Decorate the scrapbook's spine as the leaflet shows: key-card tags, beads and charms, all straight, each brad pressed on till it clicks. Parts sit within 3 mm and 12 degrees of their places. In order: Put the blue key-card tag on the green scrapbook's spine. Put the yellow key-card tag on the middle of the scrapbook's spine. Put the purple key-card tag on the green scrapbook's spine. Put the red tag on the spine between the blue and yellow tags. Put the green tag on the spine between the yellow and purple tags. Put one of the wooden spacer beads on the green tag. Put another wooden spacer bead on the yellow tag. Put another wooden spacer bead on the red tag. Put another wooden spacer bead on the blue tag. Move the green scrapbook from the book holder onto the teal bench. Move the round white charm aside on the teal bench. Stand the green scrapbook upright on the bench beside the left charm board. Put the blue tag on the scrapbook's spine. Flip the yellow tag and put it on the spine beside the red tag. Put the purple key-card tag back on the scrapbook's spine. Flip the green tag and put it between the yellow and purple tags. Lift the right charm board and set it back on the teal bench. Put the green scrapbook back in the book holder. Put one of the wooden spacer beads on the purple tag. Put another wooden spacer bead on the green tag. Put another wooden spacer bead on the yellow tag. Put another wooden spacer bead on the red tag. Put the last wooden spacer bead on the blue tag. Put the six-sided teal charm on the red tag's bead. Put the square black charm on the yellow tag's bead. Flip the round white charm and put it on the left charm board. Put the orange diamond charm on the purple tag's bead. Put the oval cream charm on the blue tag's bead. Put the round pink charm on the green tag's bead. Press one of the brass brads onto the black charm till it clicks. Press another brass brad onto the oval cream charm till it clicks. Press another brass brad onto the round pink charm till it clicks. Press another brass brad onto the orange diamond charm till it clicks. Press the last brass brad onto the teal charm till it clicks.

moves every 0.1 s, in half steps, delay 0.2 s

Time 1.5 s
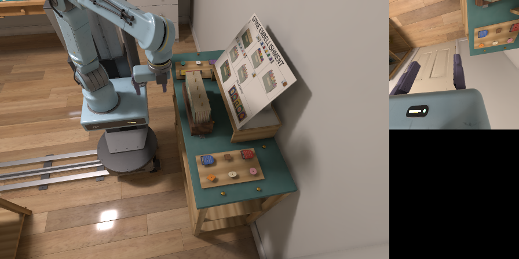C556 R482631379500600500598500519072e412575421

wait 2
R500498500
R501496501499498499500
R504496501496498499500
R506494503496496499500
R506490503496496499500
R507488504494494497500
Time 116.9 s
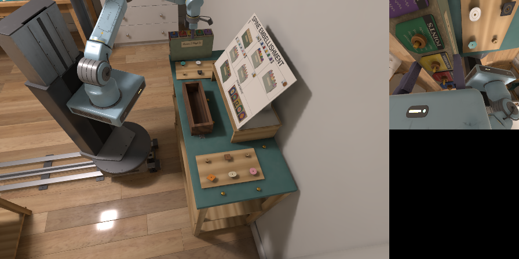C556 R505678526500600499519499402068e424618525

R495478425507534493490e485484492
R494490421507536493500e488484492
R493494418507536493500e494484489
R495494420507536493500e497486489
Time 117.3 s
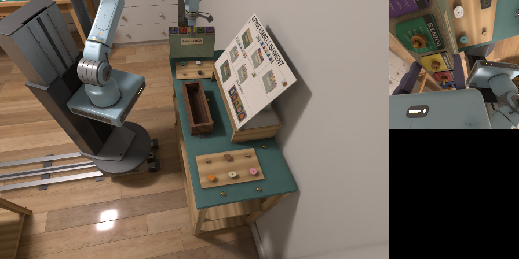C556 R505669515504600501502501400068e421613522

R495494422507534493500e502486489
R497496424508534491500
R499498424508534491500
R502500423510536492500
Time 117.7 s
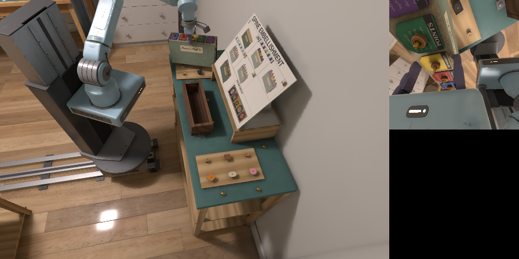C556 R504669497511599503474505404068e421611521

R506504411506546497500
R509518419506544497460
R508516447504530496460
R505506474501514499460
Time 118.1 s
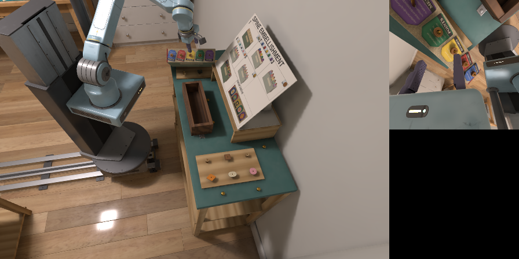C556 R504669480518598507451515414058e424607517

R501500496500504500460
R499500501500500500469
hold
hold
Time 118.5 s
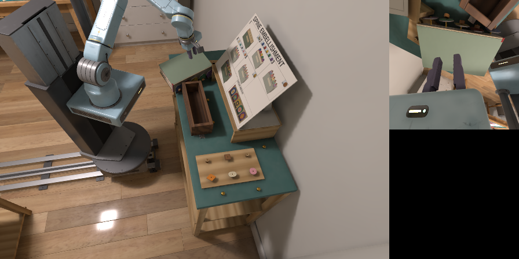C556 R505671473520598507440518422017e428607515

R500500500
hold
hold
hold
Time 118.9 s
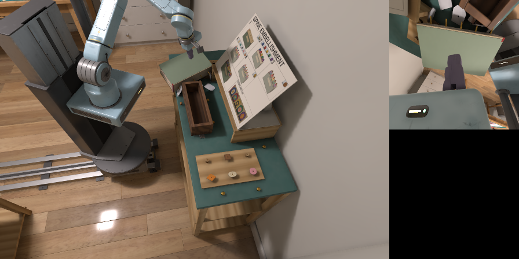C556 R505671473521598507440518422000e428607515

hold
hold
hold
hold
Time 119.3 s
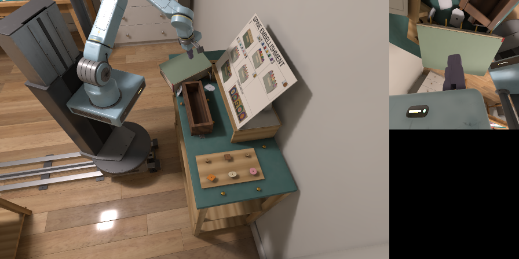C556 R505671473521598507440518422000e428607515

R500498500
R499484507
R498472520500498500500
R497476548497492497500
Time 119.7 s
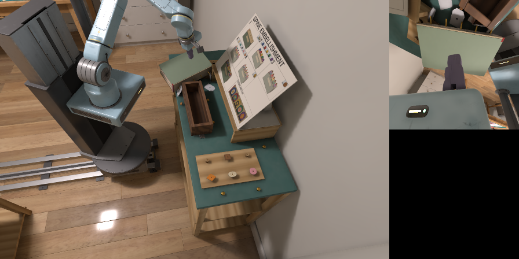C556 R505671473520598507440518422000e428607515

R495488577496486496540
R493494599491478495500
R492500604490472493500e451526539
R492514607490468493500e455534540
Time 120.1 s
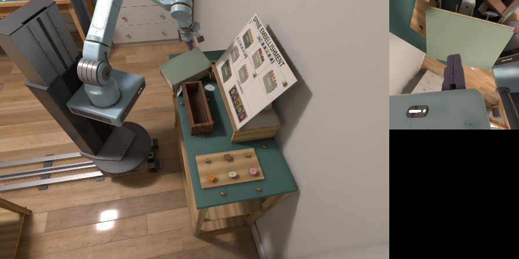C556 R504666486522597506447517417003e421607517

R493528599490466493500e463536537
R494548589490464491500
R496564578490464491500
R497580565488466492500
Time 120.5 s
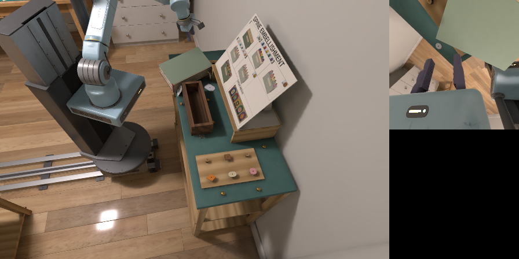C556 R503671509526596504470512405040e411613526

R498590552490468493500e488562537
R496594545493470493500e489564536
R499592540493472493500e493562531
R497580533494480495500
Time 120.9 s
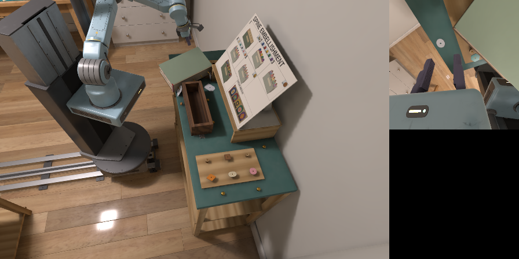C556 R502689523531595503496504400040e407625534

R497568527496486496500
R498546517499492499500
R499530513
R499514507
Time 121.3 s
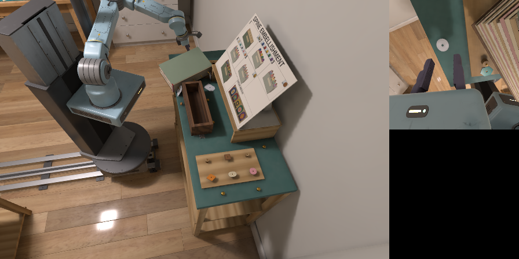C556 R501705529534594503510500400040e406637540

hold
hold
hold
R517514502
R531526504499500499500
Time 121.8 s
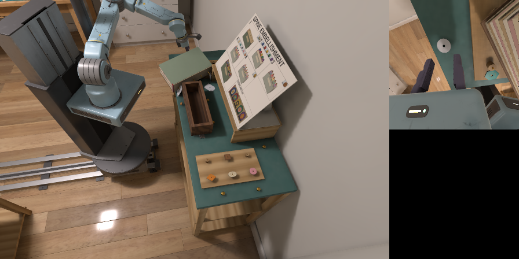C556 R501708530534594504511500401040e406640541

R530534506
R519528506e519528506
R509518505
R502508507
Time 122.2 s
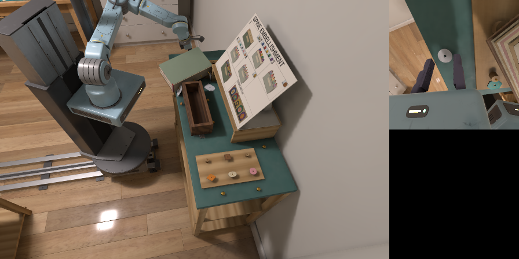C556 R506713531534594503510500401040e411643541

hold
R500500503500498500500
R500500500500498500485
R500500500
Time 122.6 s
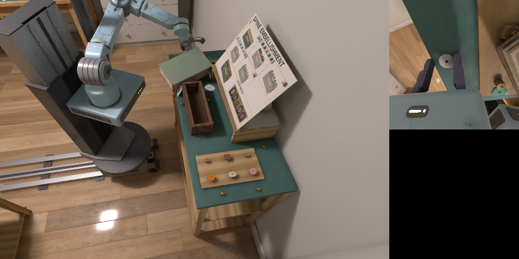C556 R507715532534594503510500401040e412646542

hold
hold
R500500500500500500493
hold
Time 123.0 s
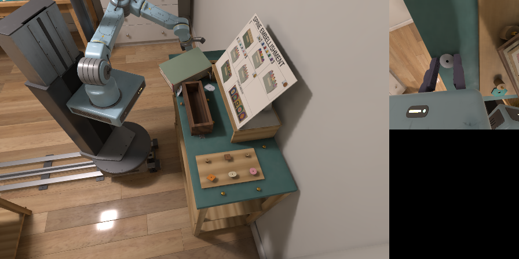C556 R507715533534594504511500401029e412646542

R500498500
R500484500
R506470500
R530470503
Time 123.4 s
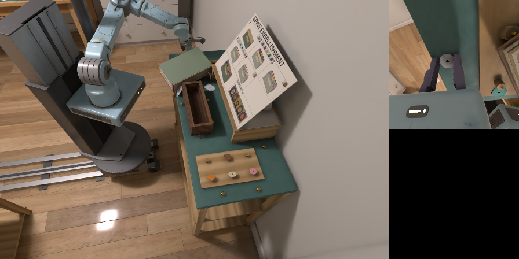C556 R507715533534594504511500401028e412646542

R560476506
R584488506e573514485
R594496507e585524481
R601504508e594528475
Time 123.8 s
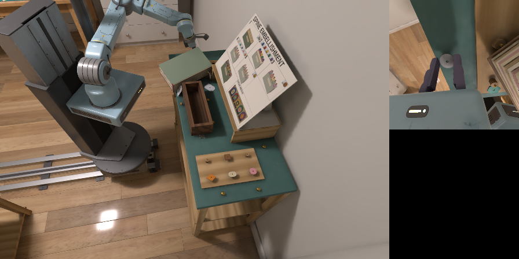C556 R514709533534594503511500401028e417643540

R598506508
R594510510
R590512509
R577514508
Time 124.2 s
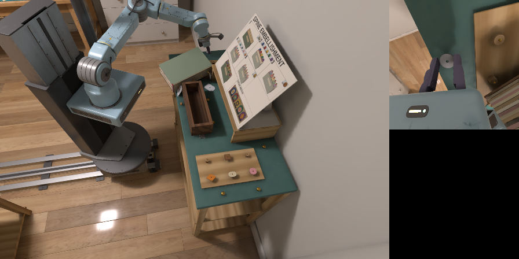C556 R535709535534594503511499401028e437649534

R558512507
R543510507
R529508504
R511510502
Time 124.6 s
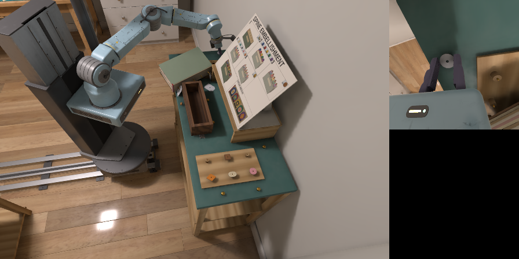C556 R551712537534594503511500401028e453655526

R504512501
R501512501
R500508500
hold
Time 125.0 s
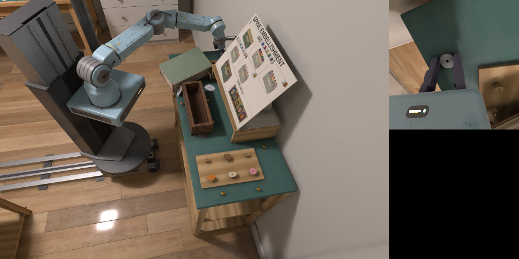C556 R555714537534594504511500401028e457658524

R500502500
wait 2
R500502500500500500510
R500502500500500500507
hold
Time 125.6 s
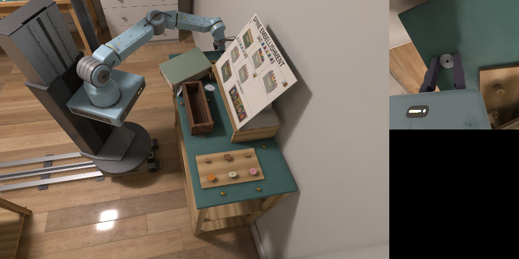C556 R555715537534594504511500401028e457658524

hold
R500494500
R500478497
R498462493503502500500
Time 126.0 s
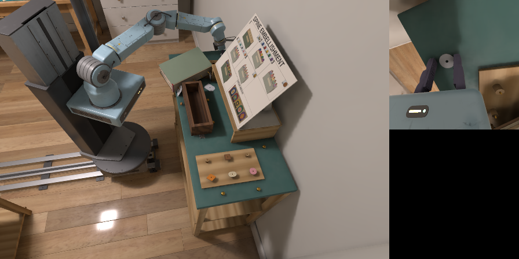C556 R555715537534594504511500401035e457658524

R493452493510504498500
R487448496517508496500
R482442499527510495500e468448509
R479442497531512493500
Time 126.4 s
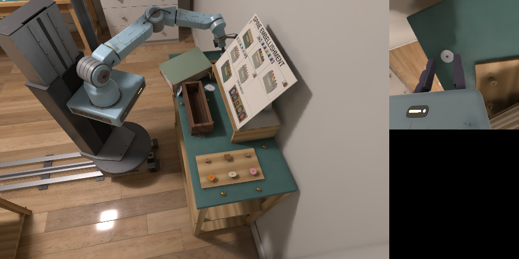C556 R555708536535593507510503401035e456653524

R476442497532512494500
R474442493532512494537
R471442487534512493500
R464446483531512493500
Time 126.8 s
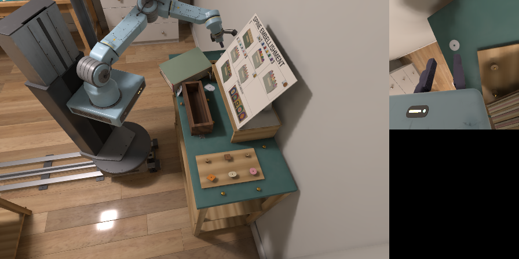C556 R550696535540588523502525403035e449640525

R459444476531512493500e456436489
R456444471532512494500e457436485
R457448467531512493500
R459452468529510494500
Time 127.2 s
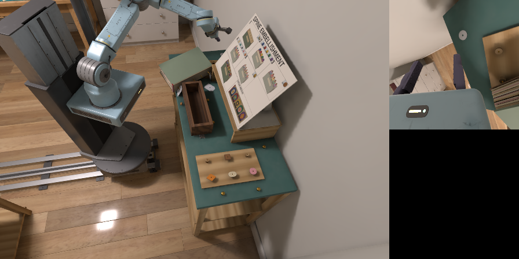C556 R542683532548578540496548412072e439625523

R463460475524508495500
R474472481517508496500
R480480487513506498500
R490488491
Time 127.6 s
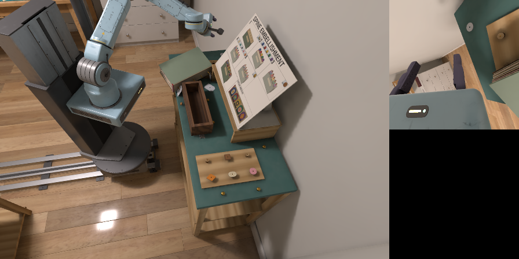C556 R533673525555566552492566425072e431612518

R497496497503500500500
R500500500
hold
hold
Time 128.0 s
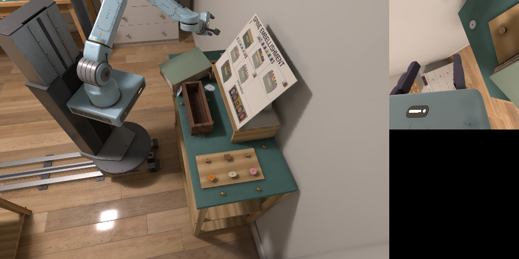C556 R530670523557562554491571430072e428608516

B497499500
B490495500
B479488500
B468483500
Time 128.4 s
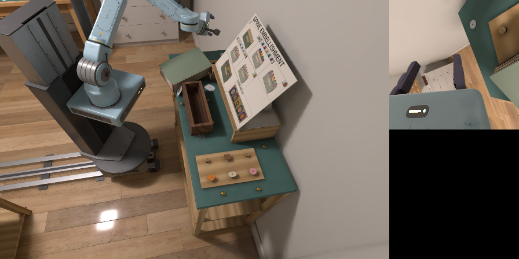C556 R530670523557562555491571430072e428608515

B458478499
B452474499
B447472499
B444470500
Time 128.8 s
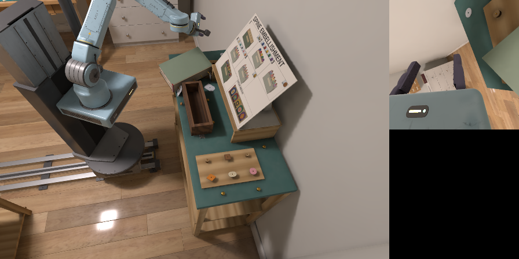C556 R516670520557562555491571430072e414608512

B444469500
B447471499
B452475499
B457478499
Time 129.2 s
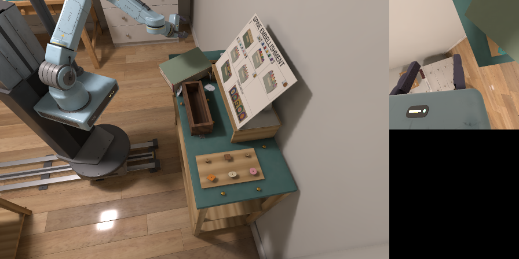C556 R489670514557562555491571430072e387608507

B466482500
B477487500
B488493500
hold
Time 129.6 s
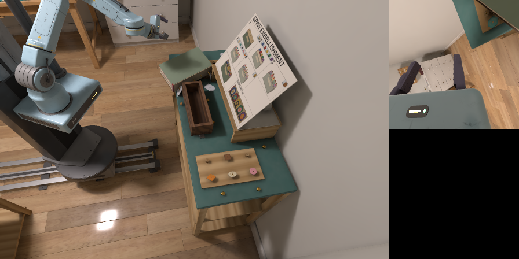C556 R468669510557561554491571430072e366608503

hold
R500500500
hold
hold
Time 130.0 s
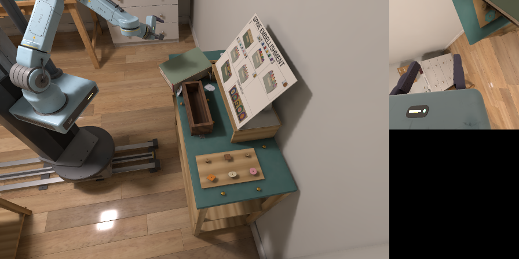C556 R465670509557562554490571430072e363608502

hold
R495504490507502498500
R491508478514506497500
R486512465524508495500
R482516457529510494500
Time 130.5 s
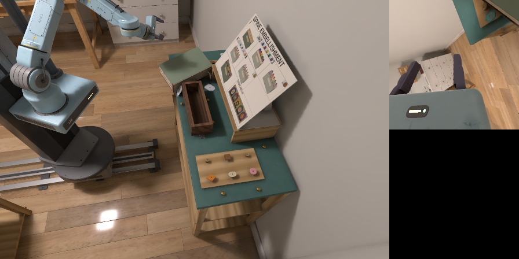C556 R465670508558560555490572432072e363608502

R482516451532512494500e523488475
R479518451534512493500e529492475
R478518450534512493500e535492470
R481518450532512494500
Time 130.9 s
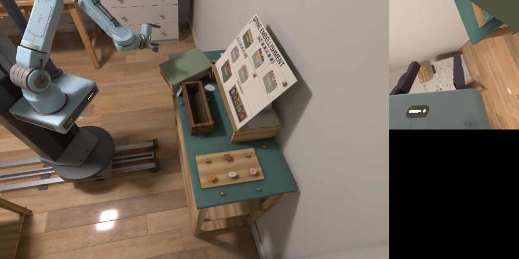C556 R461673500564546561489585448072e366605497

R482522451532512494500
R484526453531512493500
R488536454531512493500
R495546458532512494500
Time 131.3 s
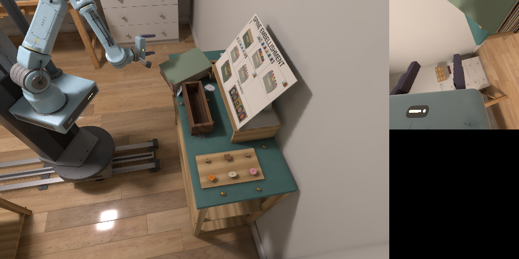C556 R456677489572526564490596472072e376604489

R504554463527510495500e586552462
R509560470524508495500e585560464
R515564478520506496500
R518564481517506496500
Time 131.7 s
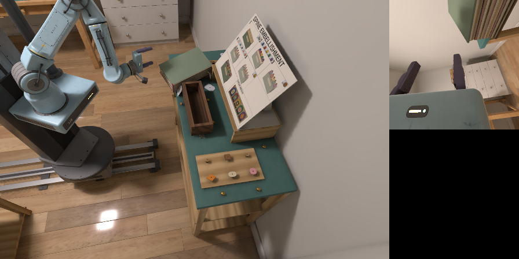C556 R455686479579508561493600496072e393611480

R518566484515506498500
R518564484515504498500
R516560485514504497500
R515554487513504498500
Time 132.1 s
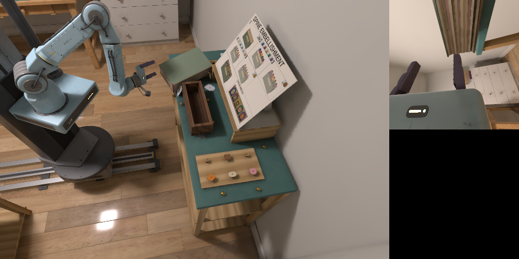C556 R459700475582498557496599510072e409625471

R511542488510504498500e530548473
R508528491507504498500
R503512497
R501504499
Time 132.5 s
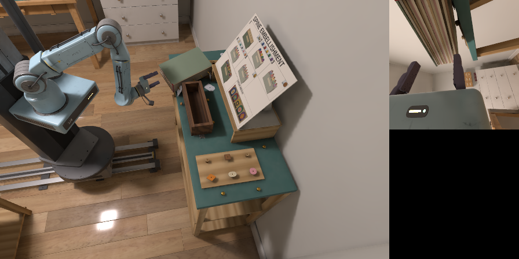C556 R462712472584491554499598519072e419638462

hold
hold
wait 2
R501500501
hold
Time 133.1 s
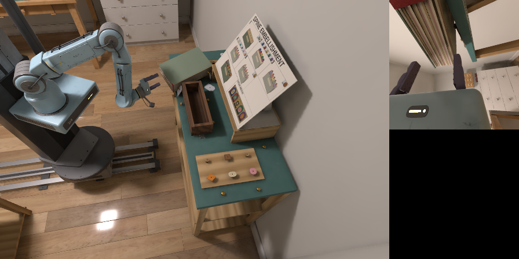C556 R462714472584490553499598521072e420639461

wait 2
R501500501
R506498503500498500500
R510498504501498501500
R510498504
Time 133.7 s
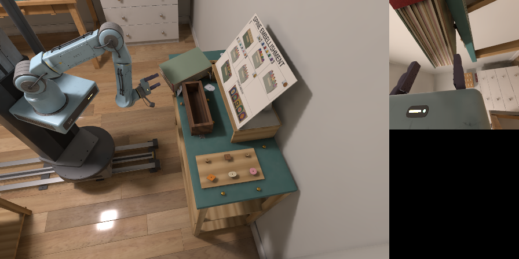C556 R463714472584490553499598521072e419639461

R510498504
R510498504
R510498504501498501500
R510498507
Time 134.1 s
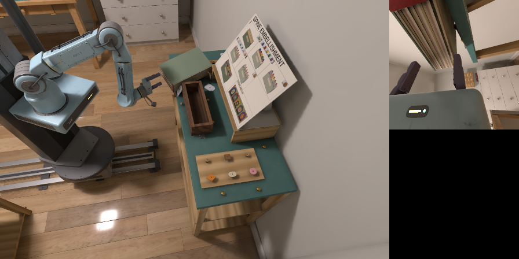C556 R465713473584490554498598521072e419639463

R510498507
R509498505
R509498505
R510498507
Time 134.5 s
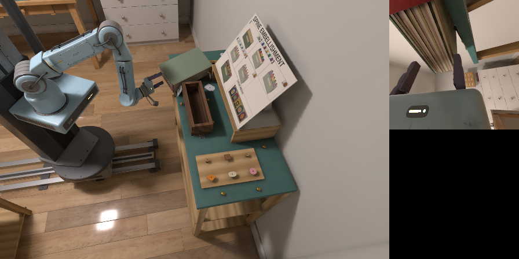C556 R467713474583490555497598522072e418639465

R510500507
R509500505
R507498507
R509498508
